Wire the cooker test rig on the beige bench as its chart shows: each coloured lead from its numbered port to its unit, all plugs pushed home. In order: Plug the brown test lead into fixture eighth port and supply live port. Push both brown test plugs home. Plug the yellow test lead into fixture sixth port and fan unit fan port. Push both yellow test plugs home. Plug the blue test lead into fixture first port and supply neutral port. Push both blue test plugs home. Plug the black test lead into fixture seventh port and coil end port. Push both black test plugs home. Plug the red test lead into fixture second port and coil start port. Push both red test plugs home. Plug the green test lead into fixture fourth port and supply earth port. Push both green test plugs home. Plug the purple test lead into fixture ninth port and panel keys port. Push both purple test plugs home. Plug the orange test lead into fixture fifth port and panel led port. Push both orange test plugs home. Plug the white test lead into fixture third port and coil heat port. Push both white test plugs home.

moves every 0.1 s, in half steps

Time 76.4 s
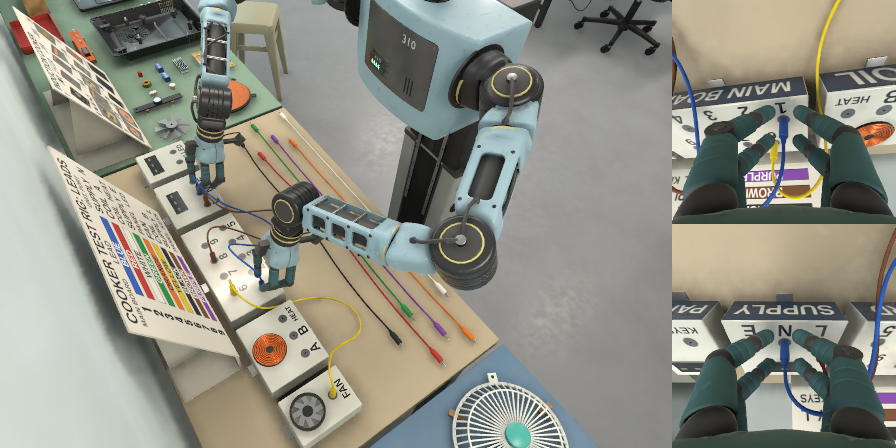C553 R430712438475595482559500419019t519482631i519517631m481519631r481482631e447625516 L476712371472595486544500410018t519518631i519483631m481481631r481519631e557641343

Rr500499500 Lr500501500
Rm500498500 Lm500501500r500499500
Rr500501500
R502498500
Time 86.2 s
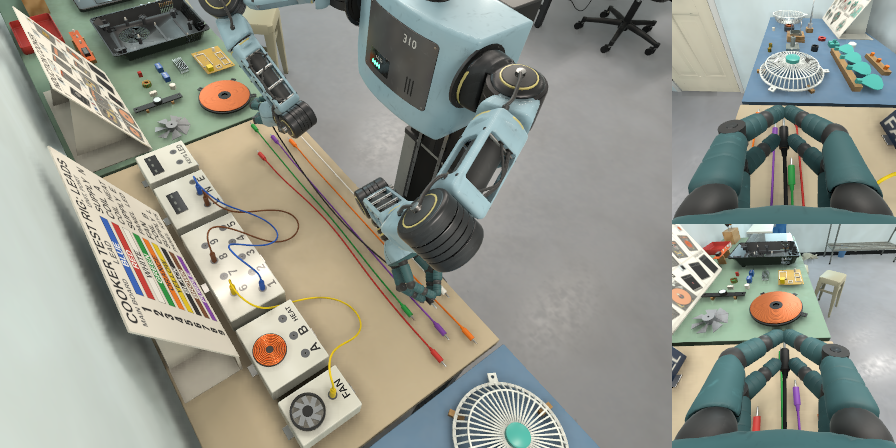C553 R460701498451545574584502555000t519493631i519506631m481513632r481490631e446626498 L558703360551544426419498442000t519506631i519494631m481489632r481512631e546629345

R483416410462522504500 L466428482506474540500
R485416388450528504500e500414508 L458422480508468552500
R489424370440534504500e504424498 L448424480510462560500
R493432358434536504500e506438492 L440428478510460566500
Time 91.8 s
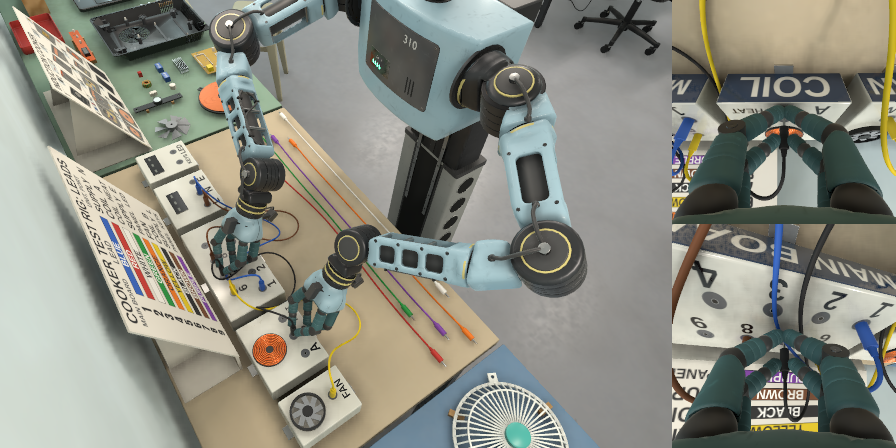C553 R454713380465584459575500434000t519493631i519506631m481512632r481490631e456637471 L495714346455584469556499417000t519506631i519494631m481489632r481511631e583633337

R500504504
hold
hold
hold
R500502502504500496500t500505498i500492497m500489496r500510497 L500502502504500492500t500496498i500508497m500511496r500490496
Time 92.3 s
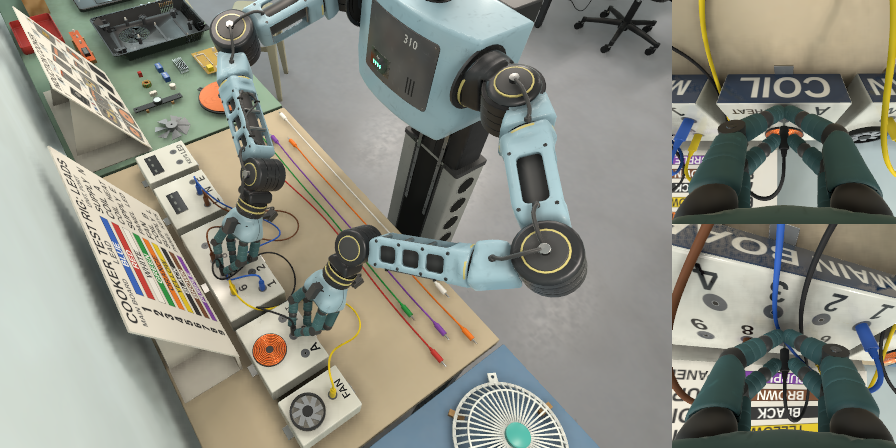C553 R454713381465584459575500434000t519493631i519506631m481512632r481490631e456637471 L495714346455584469556499417000t519506631i519494631m481489632r481511631e583634337

R500502500510500492500i500491496m500489495r500510496 L500504502508500486500t500495498r500489496
R498504500514500488500 L500504500512500480500
R498504500516500488500 L500504502514500480500
R500504500514500488500 L500504502514500480500
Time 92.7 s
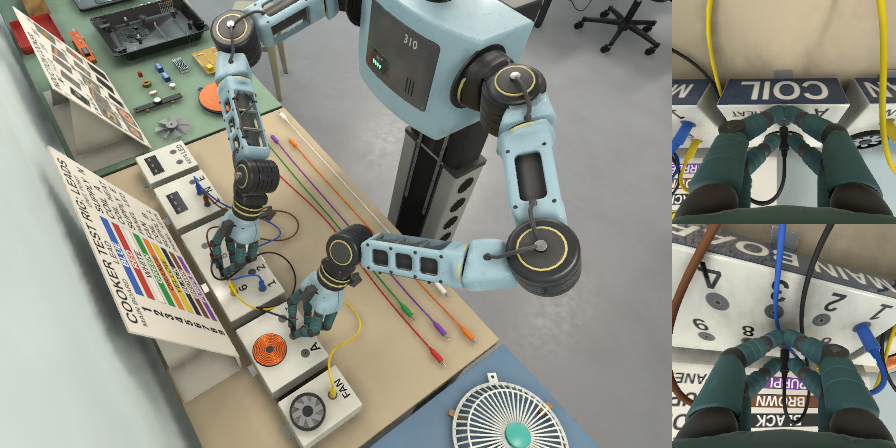C553 R454714380469589465575500434000t518494631i519506631m481512631r481490631e456636469 L495714346464589474556499417000t519506631i519494631m481489632r481511631e581633337

R500504502514500488500m500489496 L500504502512500482500i500508496m500511495
L500502502508500486500
R500504502506500494500 L500502502
Lm500511496
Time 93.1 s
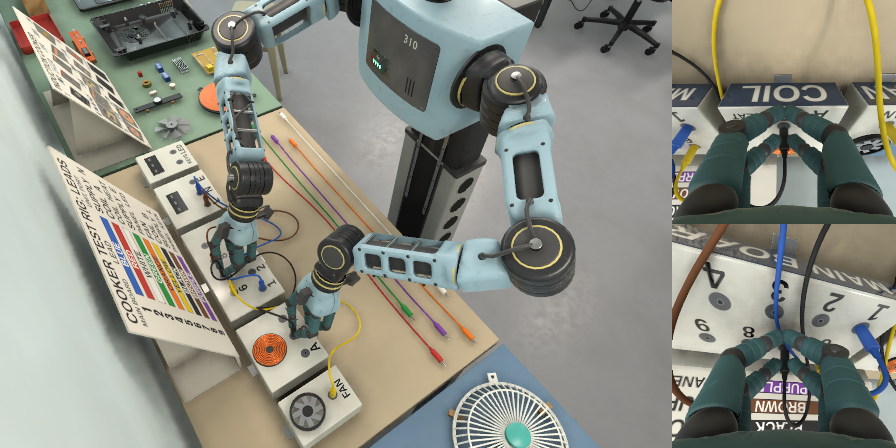C553 R454714380473591469575500434000t518494631i519506631m481512631r481490631e457636468 L495714346470593478556499417000t519506631i519494631m481490631r481511631e579632336

L500502502502500498500
hold
hold
hold
Rt500503498i500493496m500490496r500508496 Lt500497498i500507497m500510496r500491496
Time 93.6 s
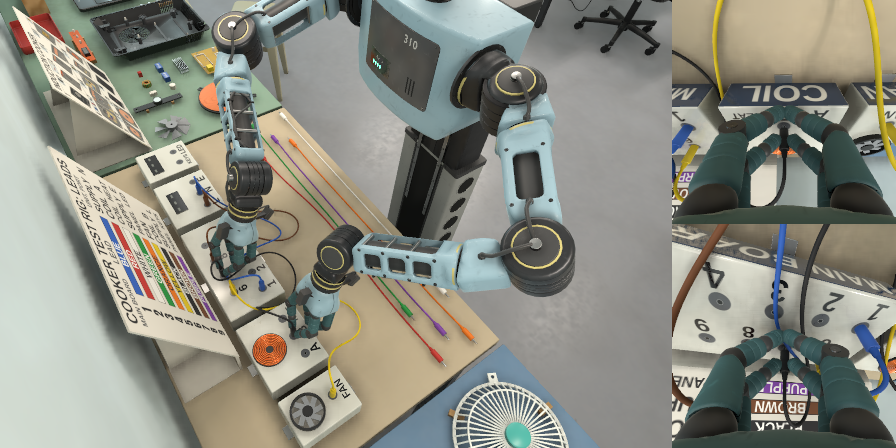C553 R454714380473591469575500434000t518494631i519506631m481512631r481490631e457636468 L495714346470593478556499417000t519506631i519494631m481490631r481511631e579632336

Rt500498499i500500498m500496498r500502498 Lt500502499i500500499m500503498r500497498
Rt500492500i500508500m500503499r500496500 Lt500508500i500492500m500496499r500503499
Rt500490501i500511501m500505500r500494500 Lt500510501i500489501m500494500r500505500
Rt500490501m500506500r500494500 Li500490501m500494500r500505500
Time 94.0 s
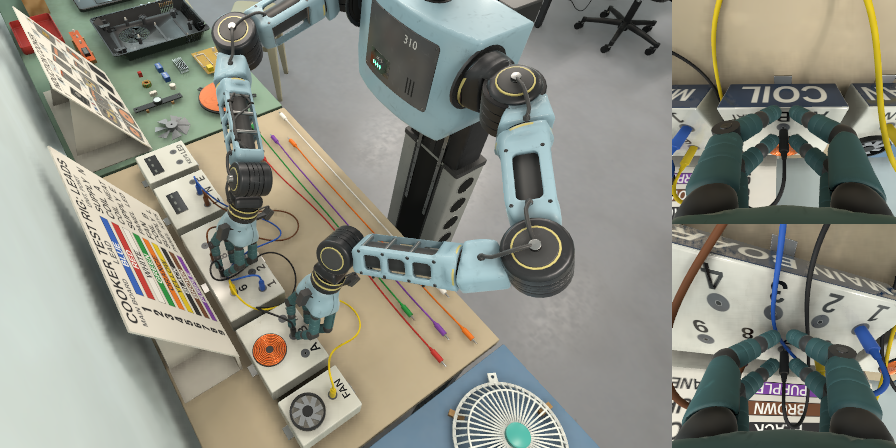C553 R454714380474592470575500434008t518487630i519511630m481514631r481486631e457636468 L496715346470593479556499417009t519514631i519488631m481486631r481514631e579633336

Rt500491501i500507501r500496500
Rt500494501i500506501m500502500 Li500495500m500498500
Ri500506501 Lt500502500i500496500
R500496502502500498500i500502501m500499500r500501500 L500496502502500498500
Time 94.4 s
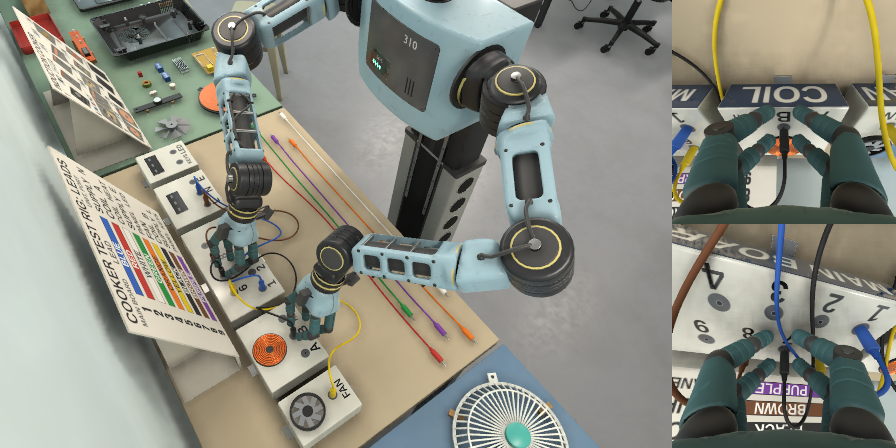C553 R454714380474592470575500434018t518482631i519516631m481517631r481483631e457636468 L496715346470593479556499417018t519517631i519483631m481483631r481517631e579632336

R498488500506500496500t500503499i500494498m500494498r500506498 L498486500504500496500i500499500
R496480498510500492500t500506498i500490497m500491497r500509497 L496476498506500494500i500501500
R496472496512500490500 L494470498506500494500t500499500
R498474498510500492500t500499501i500505501m500504501r500496501 L496474498504500494500
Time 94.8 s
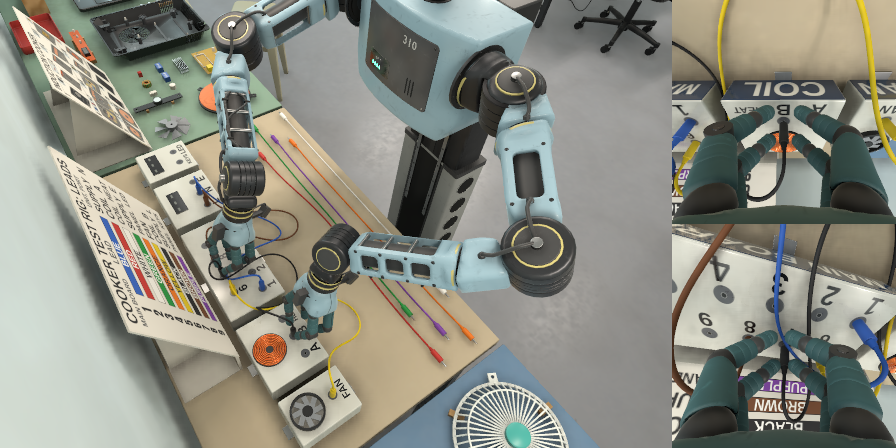C553 R454712380478594475575500434005t518486629i519508628m481512629r481488629e458635466 L495711345473595482556500417018t519517631i519483631m481483631r481517631e578631336

R500482500506500494500m500505502r500494502 L496482500
Rm500506502
Rm500503501r500497501
Ri500502501m500501500
hold
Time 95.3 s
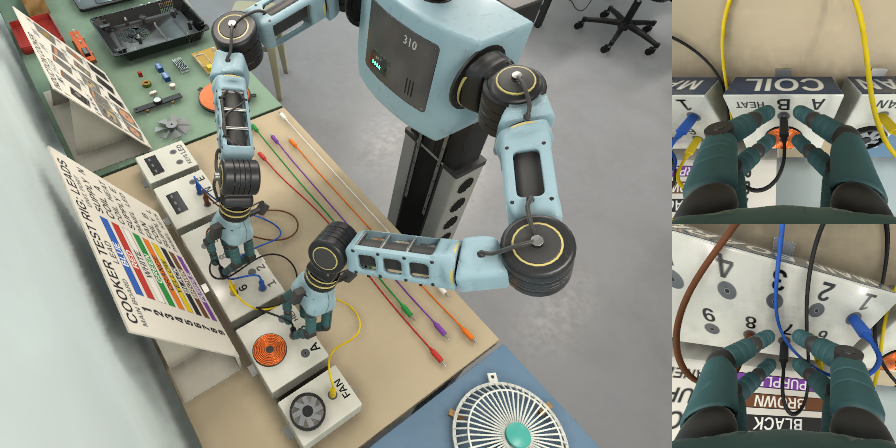C553 R454710380480595477575500434018t518483631i519517631m481517631r481483631e458634465 L494710345474595482556500417017t519517631i519483631m481483631r481517631e578631336

hold
Rt500505500i500496500m500495500r500505500 Lt500495500i500504500m500505500r500495500
Ri500495500
Ri500495500 Lt500495500i500504500m500505500
Rt500505500i500495500m500495500r500505500 Lt500495500i500504500m500505500r500495500
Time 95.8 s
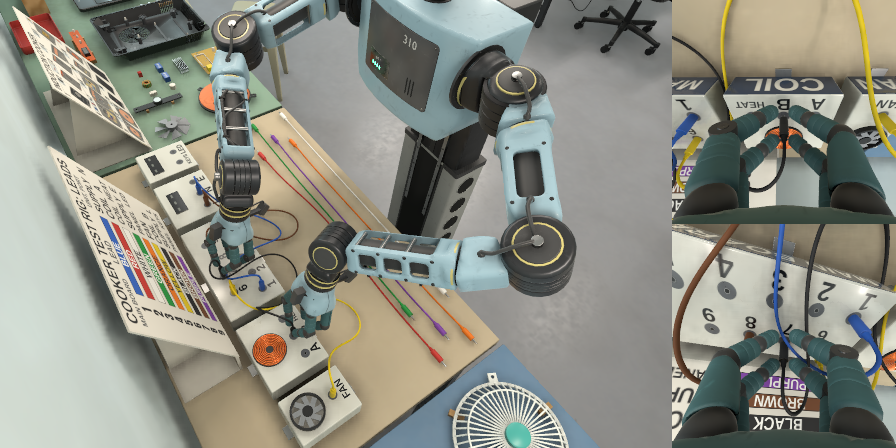C553 R454710380480595477575500434008t518488631i519513631m481513631r481487631e458634465 L494710345474595482556500417008t519512631i519487631m481488631r481513631e578631336

Rt500505500i500495500m500495500r500505500 Lt500495500i500504500m500505500r500495500
Rt500505500i500495500m500495500r500505500 Lt500495500i500504500m500505500r500495500
Rt500505500i500495500m500498500r500501500 Lt500495500i500504500m500503500r500499500
Ri500495500m500500499r500500499 Lt500495500i500504500m500500499r500500499
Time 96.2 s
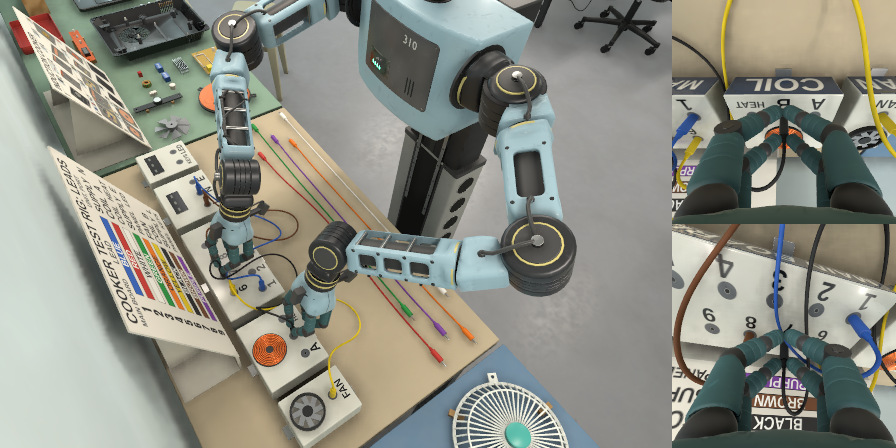C553 R454710380480595477575500434000t518494631i519508631m481510632r481490632e458634465 L494710345474595482556500417000t519506631i519491631m481490632r481510632e578631336

Rt500505498i500492497m500490496r500510496 L502500502t500495500i500505500m500500499r500500499
R500500502t500511494i500482490m500480490r500521490 Lt500495500i500505500
R500500502t500519489i500472481m500469482r500531482 L502502502i500506499
R500502502t500520488i500470480m500468480r500532480 Lt500496499i500508499
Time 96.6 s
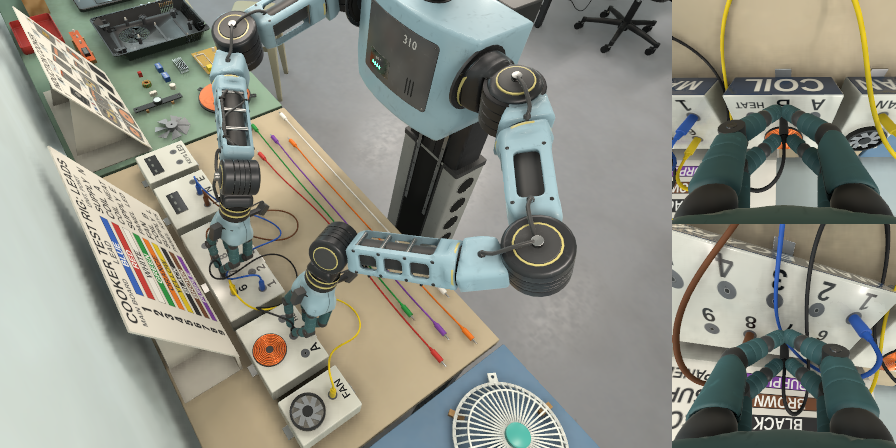C553 R453710380480595477575500434000t518495630i519505631m481508631r481492631e458634465 L495710345474595482556500417000t519504633i519491633m481490631r481511631e578631336

R500506502i500471480 L502506502t500495497i500507497m500504499r500497499
R500510502 L500510502t500488493i500517491m500513494r500487494
R500514502 L500514502t500481488i500527483m500524487r500477487
R500518502 L500516502t500482490i500526485m500522488r500478489
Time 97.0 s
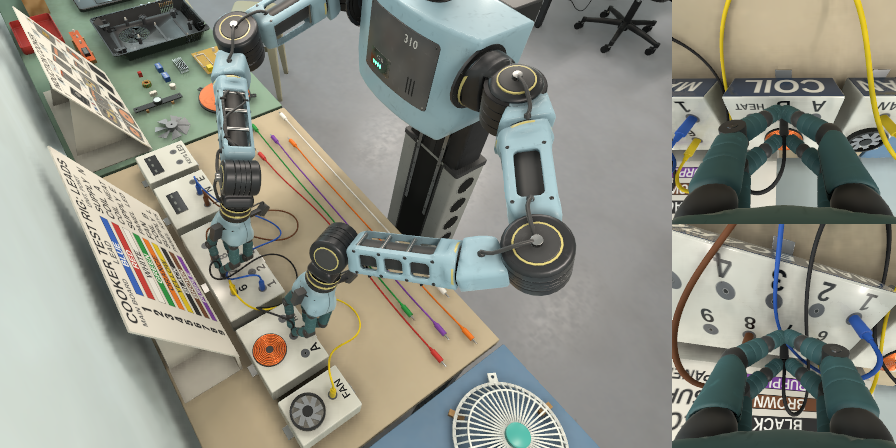C553 R454711379479595476575500434000t518496630i519505631m481508631r481492631e458635465 L495711345474595482556500417000t519502631i519492632m481492630r481509630e578631336

R500520502 L500518502t500483491i500524486m500520490r500480490
R500520502 L500520500502500498500t500483491i500525485m500521489r500479489
R498518502 Lt500482490i500527484m500522488r500478488
L500514500t500481489i500528483m500523487r500477487
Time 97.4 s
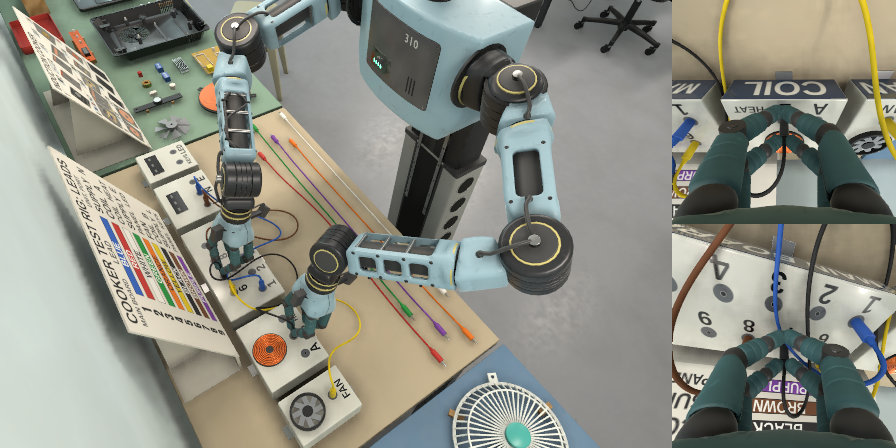C553 R454712380479595476575500434000t518496630i519505631m481508631r481492631e459636465 L494712345474595482556500417000t519502631i519492632m481492630r481509630e577632336

Li500529482m500524486r500476487
Lt500480488i500530481m500525485r500475486
Lt500479488i500531480m500526485r500474485
Lt500479487i500532479m500527484r500473484
Lt500478486i500533478m500528483r500472483
Li500533477m500529482r500471482
hold
R498510502t501516491i500474483m500472483r500528483 L502508500t500481488i500530480m500526485r500474485
R498506502t500504496i500488492m500486492r500514492 L502504502t500494494i500515490m500512493r500487493
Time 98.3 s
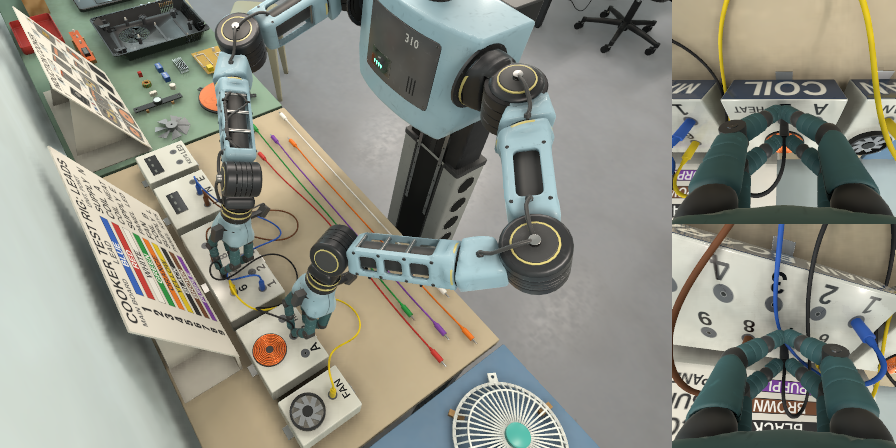C553 R454712380479595476575500434000t518496630i519506631m481508631r481492631e459636465 L494712345473595482556500417000t519502631i519492632m481492630r481509630e577632336

R500502502t500491500i500506499m500503499r500497499 L502500502t500510499i500497498m500496500r500503500
R500496502t500487501i500513500m500510500r500490500 L502496502t500515500i500489499m500490501r500509501
R500494502i500513502m500511501r500489501 L502492502t500513501m500489502r500511502
Rm500510501r500490501 Lm500490502r500510502
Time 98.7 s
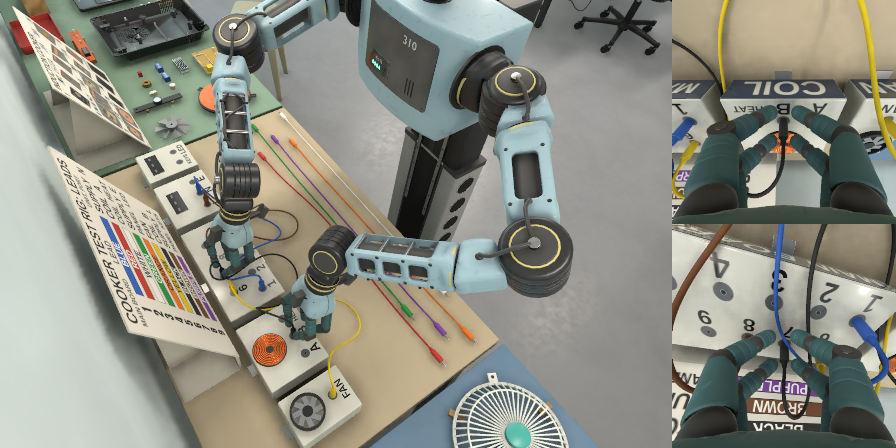C553 R453712379479595477575500434016t518483631i519516631m481517631r481483631e459636465 L494712345474595483556500417016t519516631i519484631m481483631r481517631e578632336

Ri500504501m500504501r500496501 Lm500496501r500504501
Rm500500501
Rm500499500r500501500 Lm500501500r500499500
hold
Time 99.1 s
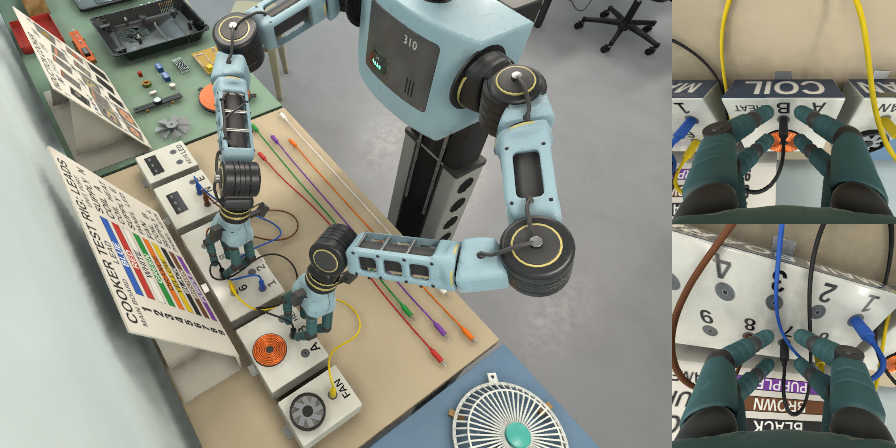C553 R453711379479595477575500434020t518482631i519518631m481519631r481481631e459635465 L495711345474595483556500417020t519518631i519482631m481481631r481519631e578631336

hold
R502492506e498490498 L502492504
R504482508 L506484506
R508470512 L510470510
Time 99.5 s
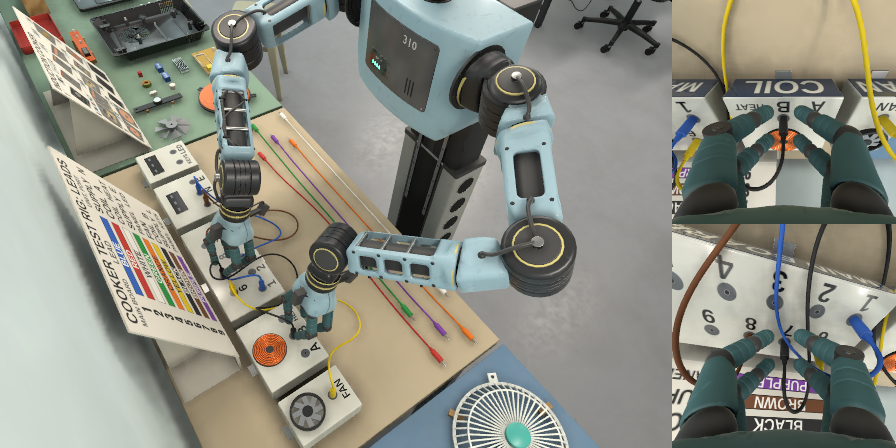C553 R454710380479595477575500434020t518482631i519518631m481519631r481481631e458634465 L495710345475595483556500417020t519518631i519482631m481481631r481519631e578631336

R512460516 L514460512
R512460516 L512462512
R510464514 L512466508
R508462520504498500500 L512468508500504496500
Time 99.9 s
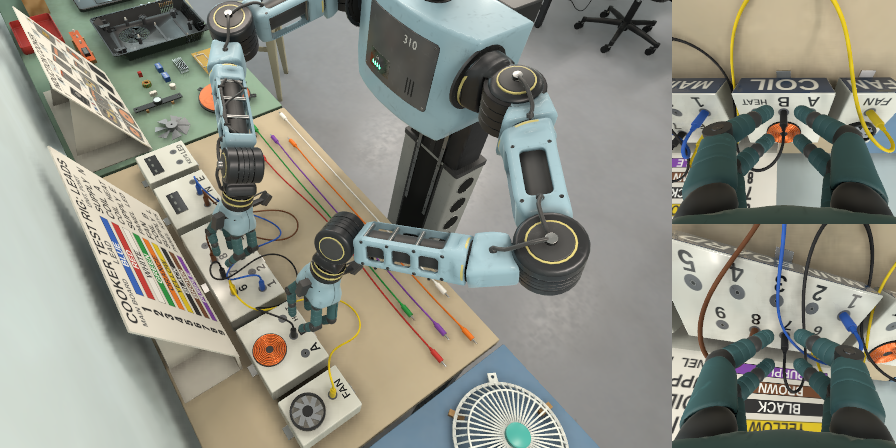C553 R455704382479595477575500434020t518482631i519518631m481519631r481481631e456631468 L497704347474595483556500417020t519518631i519482631m481481631r481519631e581629336

R510456530510494500500 L518462506498508490500
R510448550520486500500 L532452506496516480500e506472496
R515444572530478498500 L546444504494524470500
R515446596542470498500 L564444504492534458500
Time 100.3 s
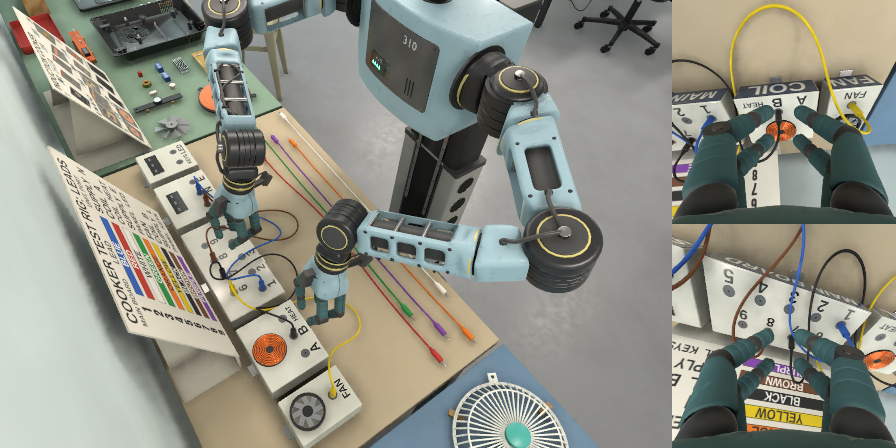C553 R457696390481597485580507441020t518482631i519518631m481519631r481481631e453626471 L502697347483597483548493412020t519518631i519482631m481481631r481519631e583625335

R515452614552464498500e486458522 L578446501492540448500
R513462628560460498500e488458520 L592454499490544440500
R513470634564458496500 L598464497490546438500
R513478636564456496500 L602476497490548436500
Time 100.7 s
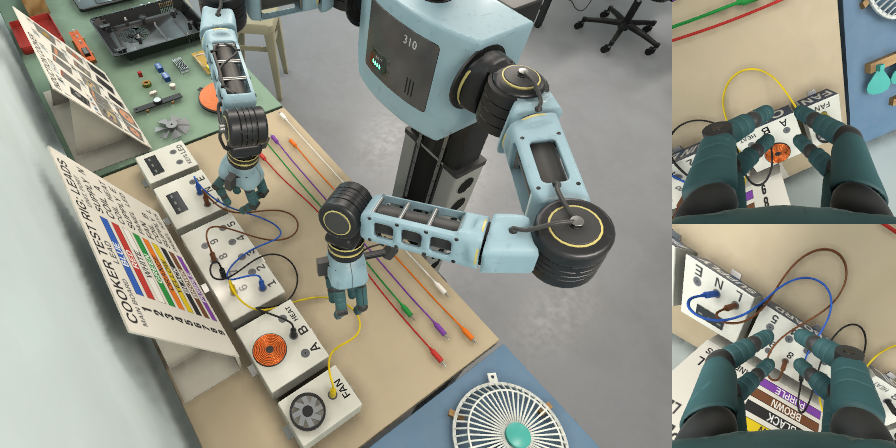C553 R459690410482598511591521463020t518482631i519518631m481519631r481481631e451619476 L517690347508597478521477405020t519518631i519482631m481481631r481519631e584621335

R513486636566456496500 L602484497490548436500
R511494636566456498500 L602494497488550434500
R511502636566458498500 L600504497488548434500
R511510632564458498500e500484502 L596512497488548436500
